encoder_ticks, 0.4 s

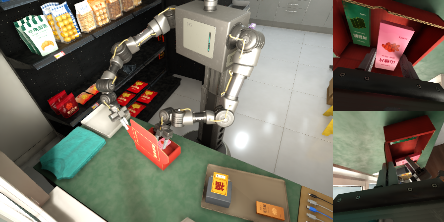R joints 68 21 -95 52 -50 26 28, 605 -119 185, -5 63 -78, -100 -9 0, 2. L joints 25 9 -50 84 -34 -78 88, 508 64 100, 38 3 -93, -9 100 0, 57. Torso joints 928. Base. Camera 931 678 1073, -45 -57 -69, -74 67 -6
2818,2281,972,2634,1483,2349,2367,2,2331,2150,1480,3002,1661,1161,3049,57,928,0,0,2048

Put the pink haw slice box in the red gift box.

2819,2282,972,2636,1483,2348,2367,0,2382,2075,1451,2752,1690,1292,3016,53,928,0,0,2048
